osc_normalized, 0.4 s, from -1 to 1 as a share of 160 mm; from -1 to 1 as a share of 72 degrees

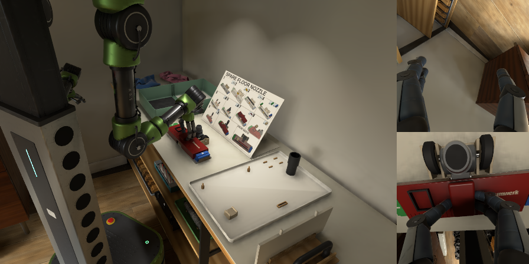R 412 -223 836, 0 -2 -100, -47 -88 1, 38, tips 0 -28 144, 12 28 146, -12 28 146. L 281 427 853, 33 35 -88, -94 6 -33, 126, tips 0 75 145, 12 -74 147, -12 -74 147. Base. Camera -496 -797 1529, 74 41 -53, 50 -86 2

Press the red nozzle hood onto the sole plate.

[-0.002, 0.000, -0.028, -0.001, 0.004, 0.001, 0.64, 0.000, 0.007, -0.007, 0.000, 0.000, 0.000, 0.000, 0.000, 0.000, -0.003, 0.000, 0.002, 0.000, 0.000, 0.000, -1.00, 0.000, 0.000, 0.000, 0.000, 0.000, 0.000, 0.000, 0.000, 0.000, 0.000, 0.000, 0.000]
